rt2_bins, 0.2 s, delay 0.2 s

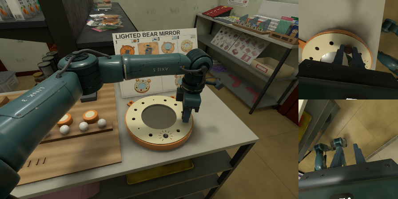R 316 -316 157, 0 0 -100, -6 -100 0, 30. L 507 9 66, -1 0 -100, -99 -16 1, 23. Base. Head 17 39. Camera 111 25 448, 74 23 -63, 30 -96 0

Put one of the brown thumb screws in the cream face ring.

0 128 128 128 128 128 128 185 127 128 124 128 128 128 219 128 128 128 128 128
